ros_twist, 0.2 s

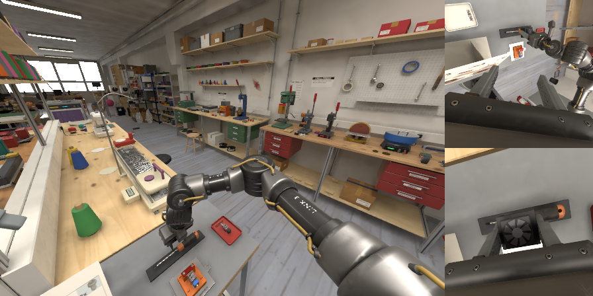R 573 -4 103, 33 14 -94, 39 -92 0, 55. L 428 259 431, 20 -55 -81, 0 -83 56, 70. Base. Camera 137 -35 667, 85 -33 -40, -36 -93 0

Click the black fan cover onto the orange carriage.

right_twist: {linear: {x: -0.226, y: -0.064, z: 0.000}, angular: {x: -0.03, y: -0.03, z: 0.00}}
right_gripper: {position: 0.045}
left_twist: {linear: {x: 0.000, y: 0.000, z: 0.000}, angular: {x: 0.00, y: 0.00, z: 0.00}}
left_gripper: {position: 0.070}
cmd_vel: {linear: {x: 0.000, y: 0.000}, angular: {z: 0.00}}
